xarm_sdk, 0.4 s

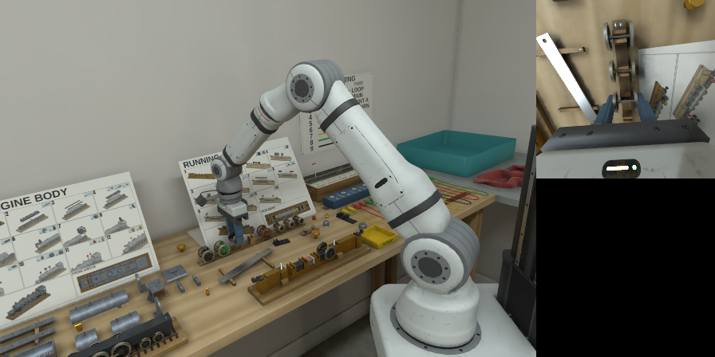R 526 -314 904, 0 0 -100, 63 -78 0, 38. Base. Camera 289 590 1403, 13 -94 -33, -99 -11 -9
arm.set_servo_cartesian([526.4, -313.8, 904.0, 179.9, 0.0, 39.0])
arm.set_gripper_position(291)
base.move(0.0, 0.0, 0.0)

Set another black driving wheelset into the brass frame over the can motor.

arm.set_servo_cartesian([507.4, -301.7, 934.4, 180.0, 0.0, 39.0])
arm.set_gripper_position(215)
